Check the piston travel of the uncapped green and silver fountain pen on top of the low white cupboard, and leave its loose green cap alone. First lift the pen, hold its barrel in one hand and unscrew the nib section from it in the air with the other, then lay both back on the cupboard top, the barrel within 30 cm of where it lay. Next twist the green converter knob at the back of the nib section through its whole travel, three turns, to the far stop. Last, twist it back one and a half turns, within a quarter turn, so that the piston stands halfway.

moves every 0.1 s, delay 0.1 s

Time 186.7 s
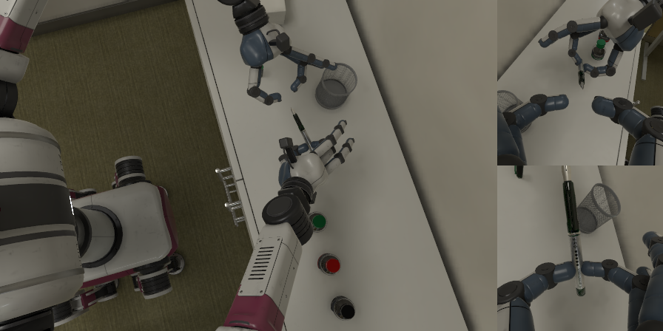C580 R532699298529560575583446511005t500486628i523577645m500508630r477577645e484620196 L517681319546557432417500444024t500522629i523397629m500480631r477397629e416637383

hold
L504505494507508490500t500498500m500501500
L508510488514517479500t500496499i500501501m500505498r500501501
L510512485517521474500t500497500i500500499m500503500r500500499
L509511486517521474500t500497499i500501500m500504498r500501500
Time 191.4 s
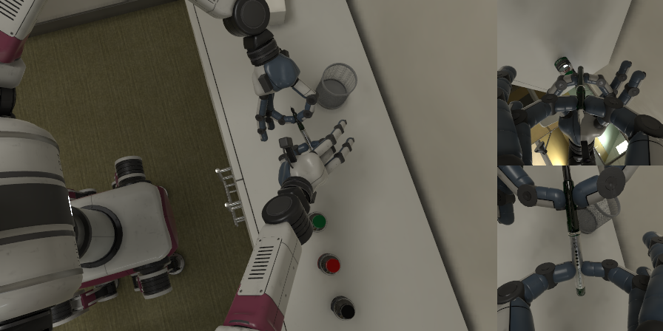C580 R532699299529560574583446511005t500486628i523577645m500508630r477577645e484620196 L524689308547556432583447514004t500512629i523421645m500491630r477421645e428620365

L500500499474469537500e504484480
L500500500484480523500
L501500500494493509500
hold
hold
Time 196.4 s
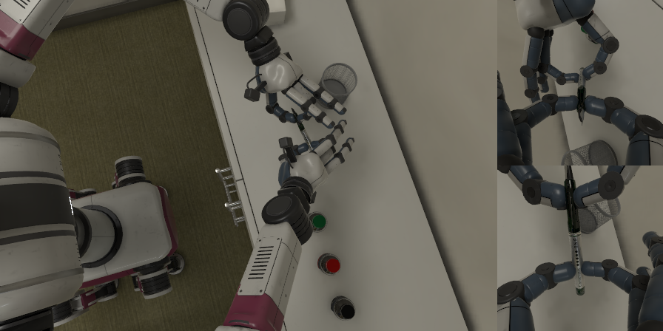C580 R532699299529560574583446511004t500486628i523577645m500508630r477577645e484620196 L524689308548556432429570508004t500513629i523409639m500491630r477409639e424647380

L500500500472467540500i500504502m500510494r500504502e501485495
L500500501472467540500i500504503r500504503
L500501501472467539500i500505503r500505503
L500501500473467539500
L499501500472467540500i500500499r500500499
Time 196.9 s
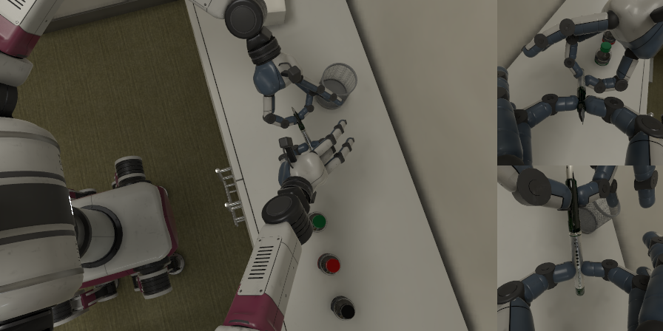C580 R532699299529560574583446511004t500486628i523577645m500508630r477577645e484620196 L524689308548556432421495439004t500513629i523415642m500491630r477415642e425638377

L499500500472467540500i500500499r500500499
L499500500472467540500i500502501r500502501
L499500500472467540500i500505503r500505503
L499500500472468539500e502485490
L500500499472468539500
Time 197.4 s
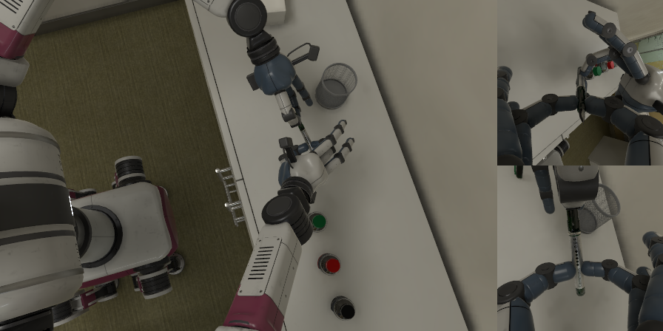C580 R532698299529560575583446511004t500486628i523577645m500508630r477577645e484620196 L524689308548556432496424435004t500513629i523419644m500491630r477419644e426628372

L500500500473467540500e502486489
L500500499473467540500
L499499499472467539500
L499500500472467539500
L500500500472467540500
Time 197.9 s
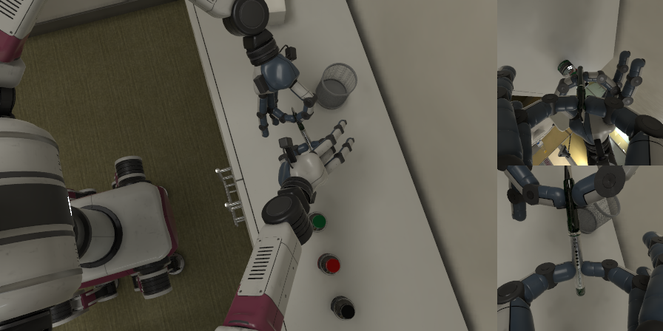C580 R532698299529560574583446511005t500486628i523577645m500508630r477577645e484620196 L523689308548556432575434499004t500513629i523421645m500491630r477421645e427621366

L500499499472467540500
L500499499474469537500
L500499500484481523500
L500500500494493509500
hold
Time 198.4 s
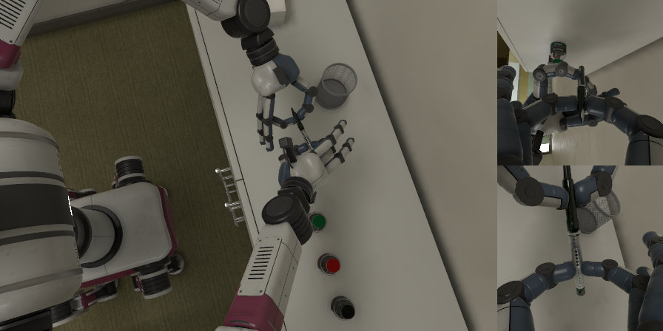C580 R532698299529560574583446511004t500486628i523577645m500508630r477577645e484620196 L523689308547556432584495554004t500513629i523421645m500491630r477421645e429614357

hold
L500500500501501499500t500495497i500499499m500507496r500499499
L500500500501501498500t500498499i500500499m500503499r500500499
L500500500501502497500t500501500i500500501m500499500r500500501
L500500500504504495500t500502500i500500501m500498500r500500501
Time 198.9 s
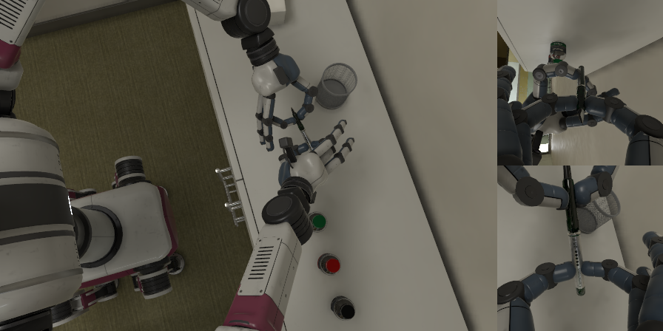C580 R532699299529560574583446511004t500486628i523577645m500508630r477577645e484620196 L523689308548556432584493554005t500513629i523421645m500491631r477421645e429614357

L500500500512514483500t500504500m500497500
L500501500521525470500t500505500i500499499m500496500r500499499
L500501501525530464500i500498499r500498499
L501501501526530463500t500501500i500489493m500497500r500489493
L500500500526531463500i500481488m500498500r500481488e497514517
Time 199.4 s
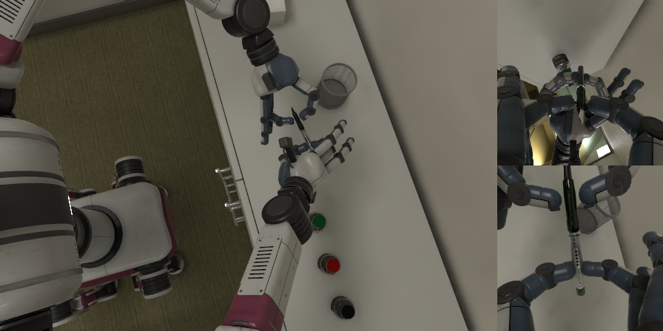C580 R532699299529560574583446511004t500486628i523577645m500508630r477577645e484620196 L524689308548556432582445512015t500518629i523422646m500486631r477422646e428617362

L500500501526531463500i500485490r500484490
L501500501526531463500i500483487m500499500r500483487
L501499500526530463500i500490492r500490492
L500499500526530464500i500492493r500493494
L500500501525531464500r500496497
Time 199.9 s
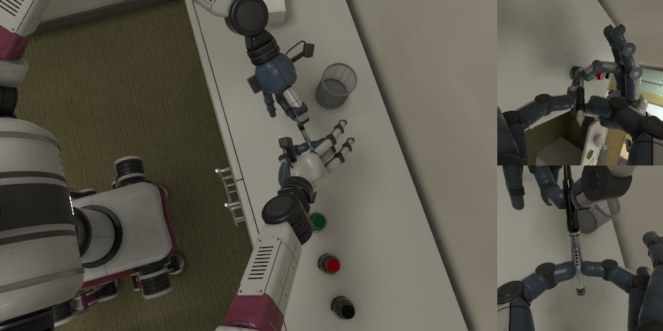C580 R532698299529560575583446511004t500486628i523577645m500508630r477577645e484620196 L524689308548557433518419445016t500518629i523400632m500484631r477400632e426624369

L501501501525531463500e497519513
L501501500526530463500
L500499499526530463500
L500499499526531464500r500498498e498519510
L500500500526531464500r500498498
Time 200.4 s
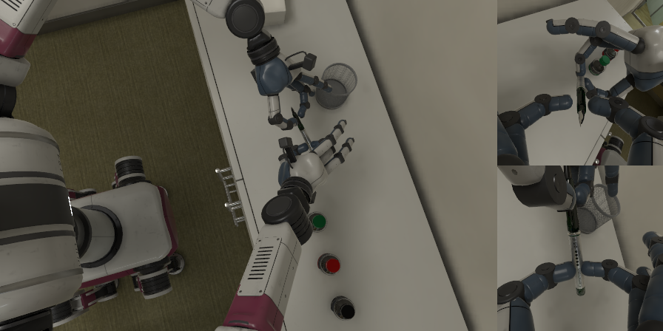C580 R532698298529560575583446511004t500486628i523577645m500508630r477577645e484620196 L524689308548556433437468429016t500518629i523398629m500484631r477399631e425632374

L500500501525531464500
L500499499525531463500
L500499499526530463500
L500500499526530463500
L500500500526531463500
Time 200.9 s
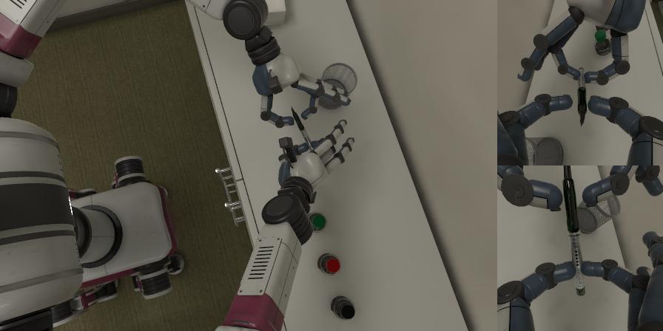C580 R532699299529560574583446511004t500486628i523577645m500508630r477577645e484620196 L524689308548557433414547479016t500518629i523398629m500484631r477399631e424642379

L500500500526531464500
L500500500524529466500
L500500499515518478500
L500500500
Rt500506497m500486490
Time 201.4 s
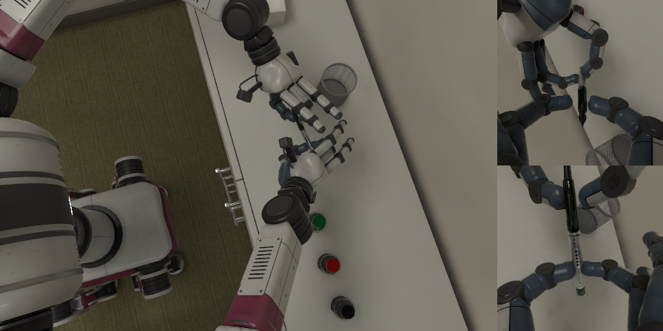C580 R532699299529560574583446511004t500486628i523577645m500508630r477577645e484620196 L524689308548556433454581535016t500518629i523398629m500484631r477399631e424649380

hold
L500500500500500500500t500496500m500504500r500498498
Lt500495500m500505500
Lt500495500m500505500
Lt500496500m500505500
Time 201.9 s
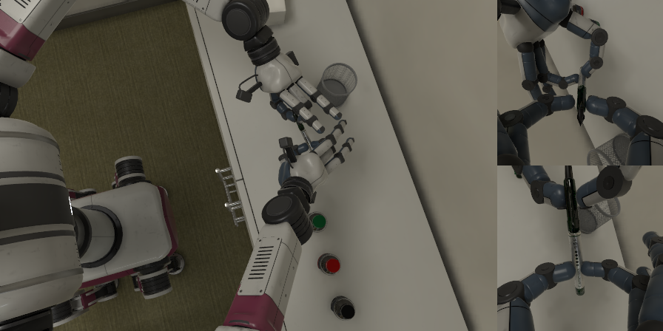C580 R532699299529560574583446511005t500486628i523577645m500508630r477577645e484620196 L524689308548556433454581535009t500515629i523398629m500488631r477400631e424649381

Lt500501500m500505500
Lt500500499m500503498r500498498
Lt500497497i500504503m500506495r500501500
Lt500493495i500506505m500509493r500504503
L500500500499499501500i500506505r500506505
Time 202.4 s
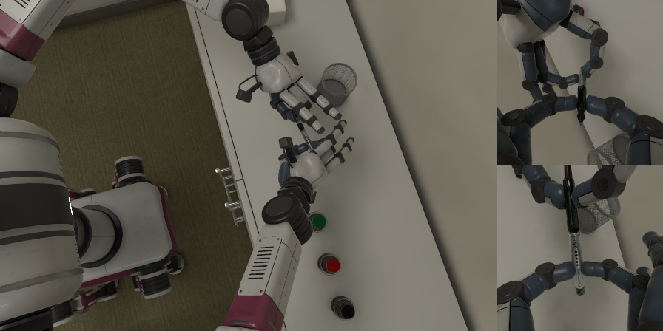C580 R532698299529560575583446511005t500486628i523577645m500508630r477577645e484620196 L524689308548556433454581535005t500514629i523400631m500491630r477402633e424649381

L500500500496495506500t500493496i500506505m500509495r500505504
L500500501491490513500t500493497i500506505r500503502e500498500
L500500501483481524500i500507504r500503502
L500500501476472534500t500494497i500507504
L500499500473468538500i500507504m500510495r500503502
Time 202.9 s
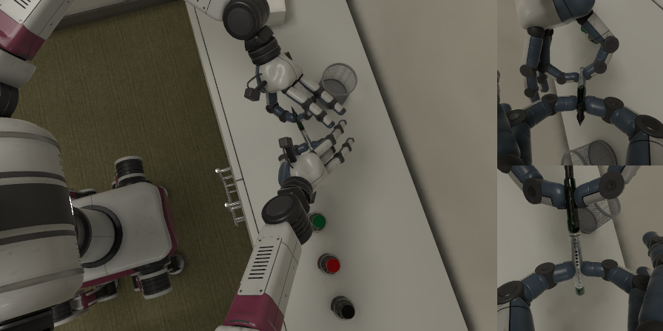C580 R532699299529560574583446511005t500486628i523577645m500508630r477577645e484620196 L524689308548556432429570508004t500513628i523410638m500491630r477410639e424647380

L499500500473467539500i500507504
L500501501472467540500e501484494
L500501501472467540500i500506503
L499500500472467540500i500506503
L499500500472467540500
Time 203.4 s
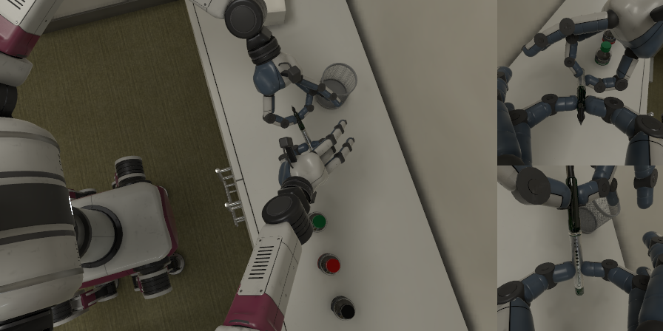C580 R532699299529560574583446511005t500486628i523577645m500508630r477577645e484620196 L524689309548556433421495439004t500513628i523419643m500491630r477413641e425638377

L500500500472467540500
L500501500472467539500
L499500500472467539500e502487492
L499500500472467540500
L499500500472468540500
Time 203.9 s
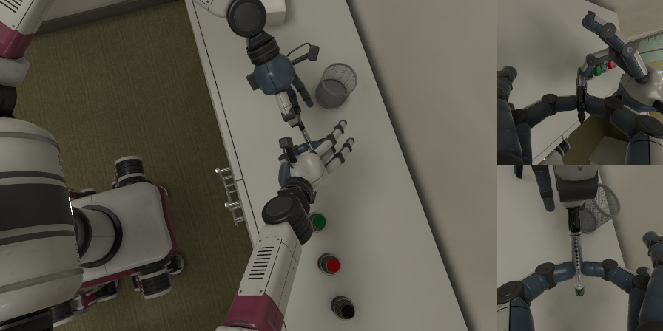C580 R532698299529560574583446511005t500486628i523577645m500508630r477577645e484620196 L524689309548556432496425434004t500513629i523422645m500491630r477413641e426629372

L500499499472468539500
L500499499473467539500
L499499500473467540500
L499500500472467540500
L500500500472467539500e504487485
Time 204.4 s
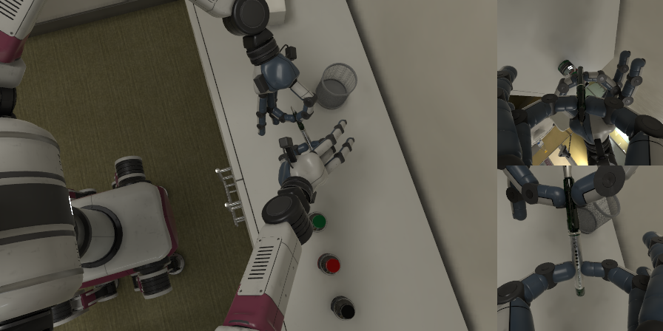C580 R532698299529560574583446511005t500486628i523577645m500508630r477577645e484620196 L523689308547556432576435498004t500513629i523422645m500491630r477413641e427620365

L500500500472467539500
L500499499474469537500
L500498500484480524500
L499498502
L498498503e499497498
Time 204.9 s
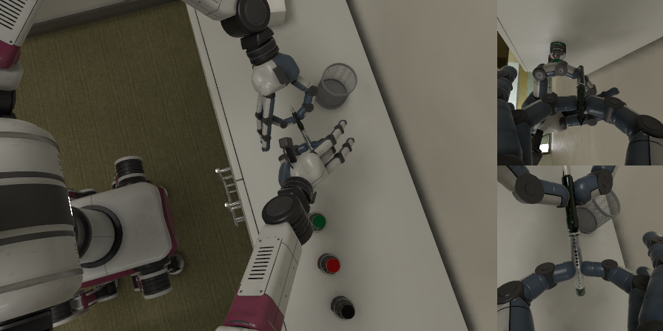C580 R532699298529560574583446511005t500486628i523577645m500508630r477577645e484620196 L523689308548556433584495555004t500513629i523422645m500491630r477413641e429613357

L498499503e500497497
L499499501e501498497
Le500499499
hold
hold
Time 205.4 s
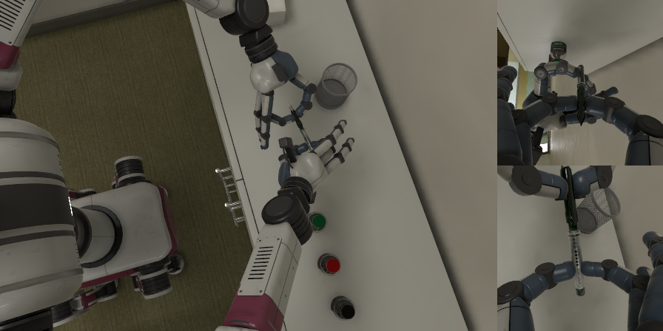C580 R532699299529560574583446511005t500486628i523577645m500508630r477577645e484620196 L523688309548556432584494554004t500513629i523422645m500491630r477413641e429612356

Rm500487492 L498497503510512486500
Rt500505498m500489493 L495495507520524471500t500495497m500508496
Rm500490494 L494494509524529465500m500507496
Rt500504498m500491494 L495494508524529465500t500496498m500506497
Rt500503499m500492495 L495494508525529465500
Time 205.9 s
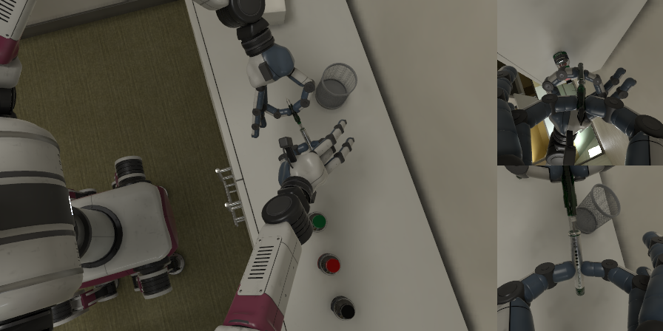C580 R532698299529560574583446511005t500486629i523577645m500508630r477577645e484620196 L521686312548556432585450518004t500513629i523422645m500491630r477413641e425614361

L495494508525529465500
Rm500493496 L495493508525530465500
L495493508524530465500m500505497
L495493508524529465500
L495494508524529465500
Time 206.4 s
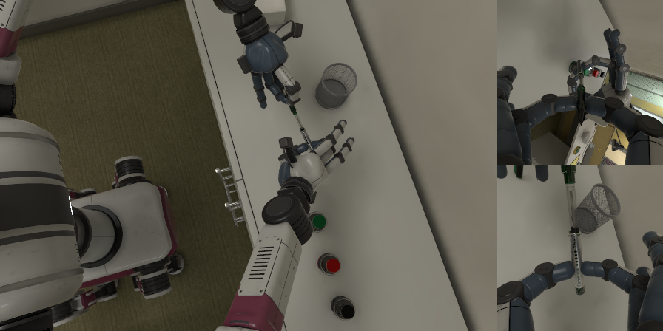C580 R532699299529560575583446511006t500485629i523577645m500508630r477577645e484620196 L518683316547556432529418451005t500513629i523422645m500491630r477413641e420618370

Rm500494496 L495493508525530465500e489516518
Rt500503498 L495493508525530465500t500497498e490517517
L496493508524529464500
L495494507524529465500m500505498
L495493507525529465500
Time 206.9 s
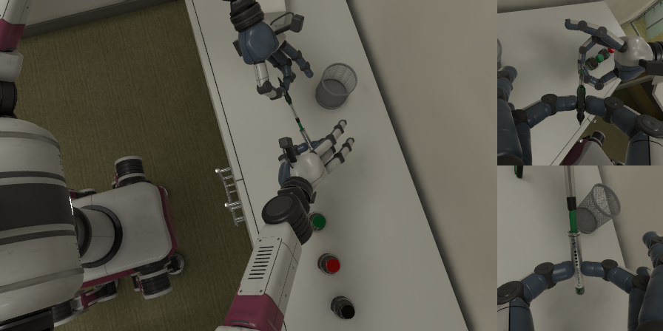C580 R532699299529560574583446511006t500485629i523577645m500508630r477577645e484620196 L516679320548556433448456427005t500513629i523422645m500491630r477413641e414626379

L495493507523528467500
L497496505514518479500
hold
hold
hold
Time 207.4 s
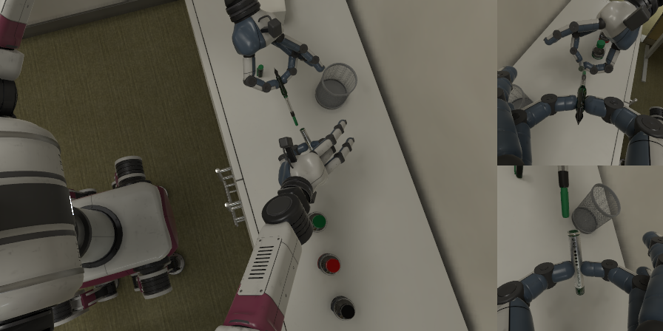C580 R532699299529560574583446511006t500485629i523577645m500508630r477577645e484620196 L514677323548556432418500442005t500513628i523422645m500490631r477413641e411631383

L500500500500500500500
R500501500499500500500 L499503500501501500500
R502506499495500501500 L497514500501504500500
R504511499490499502500 L493527501500509501500
R505516500486498502500e501504515 L491537503500512501500e505514502
R507518499484498502500 L491541503501513500500e510528504
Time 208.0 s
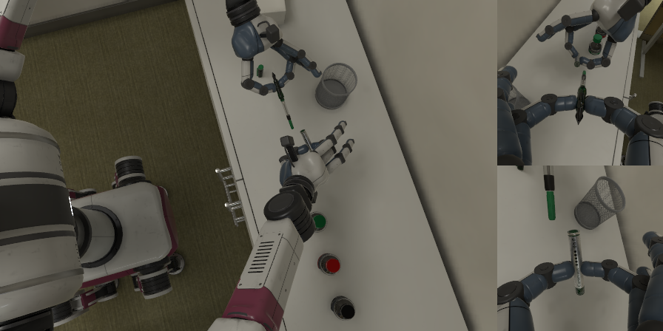C580 R533701298528566570584448516006t500485629i523577645m500508630r477577645e483618201 L512683323543557430415500448005t500513628i523422645m500490631r477413641e412634384

R510522495481499502500 L490541500501514500500
R510524497481499502500t500504498m500495497 L490544503501514501500
R507519500483498502500 L490541504501514500500
R506518498483498502500 L490539501501513500500
R506519498483498502500 L492534500501511501500
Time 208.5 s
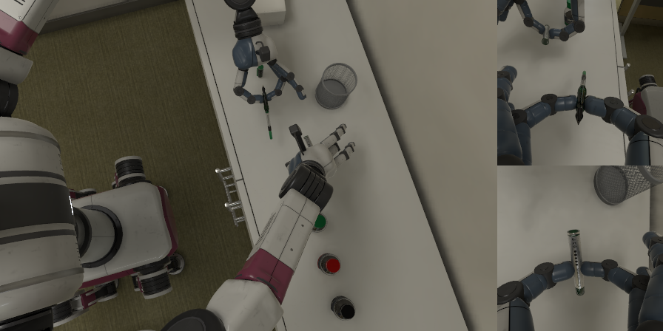C580 R536712297522585548585459533006t500485629i523577645m500508630r477577645e484623212 L507705324524558422404500471005t500513628i523422645m500490631r477413641e418648384

R507521500483498502500 L494529502502508501500
R506519500483498502500 L496520504510503500500
R504517499485498502500 L497514505518499500500
R503517499487498501500 L498511506522497500500
R503520500490499501500e500524519 L499512506524496500500
